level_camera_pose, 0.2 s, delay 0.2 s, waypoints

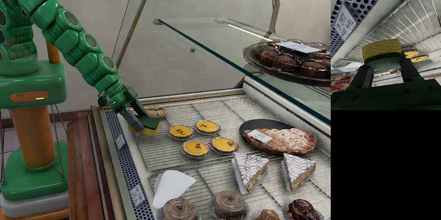R -59 457 780, 65 74 -19, 30 -2 95, 54. Camera 528, 2 47 88, 100 -4 0
R485614445565574481530498595054

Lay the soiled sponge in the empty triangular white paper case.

R490612430561572466554494584053
